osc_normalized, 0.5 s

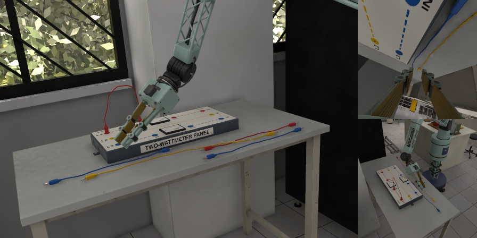R 580 -749 96, 79 10 -61, -27 94 -19, 30. Camera 895 408 521, -40 -87 -30, -89 44 -9

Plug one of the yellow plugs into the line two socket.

[0.188, 0.154, -0.162, 0.293, -0.067, -0.263, 0.66]
